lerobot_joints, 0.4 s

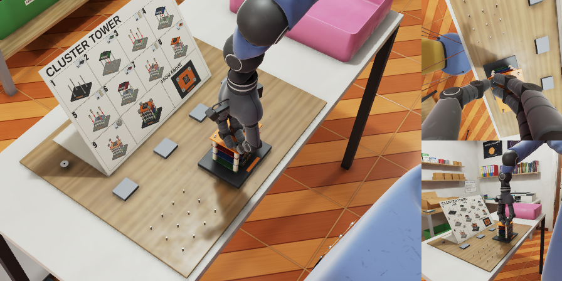R joints 130 21 -115 134 -57 21 -157, 501 -14 140, -1 1 -100, 100 -3 -1, 4, tips 0 -14 176, 15 12 178, -15 12 177. Torso joints 555. Camera -79 463 1088, 51 -35 -78, -57 -82 0
{"j1.pos": 130.0, "j2.pos": 20.9, "j3.pos": -114.9, "j4.pos": 134.2, "j5.pos": -57.1, "j6.pos": 21.0, "j7.pos": -157.3, "grip.pos": 3, "thumb_x.pos": 0.0, "thumb_y.pos": -14.1, "thumb_z.pos": 176.3, "index_x.pos": 15.2, "index_y.pos": 12.4, "index_z.pos": 177.7, "middle_x.pos": -15.2, "middle_y.pos": 12.3, "middle_z.pos": 177.4, "t1.pos": 555.2}

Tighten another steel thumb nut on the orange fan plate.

{"j1.pos": 128.8, "j2.pos": 21.4, "j3.pos": -113.7, "j4.pos": 134.2, "j5.pos": -58.1, "j6.pos": 20.3, "j7.pos": -118.8, "grip.pos": 3, "thumb_x.pos": 0.0, "thumb_y.pos": -13.9, "thumb_z.pos": 177.2, "index_x.pos": 15.2, "index_y.pos": 12.2, "index_z.pos": 178.2, "middle_x.pos": -15.2, "middle_y.pos": 12.3, "middle_z.pos": 178.4, "t1.pos": 554.6}
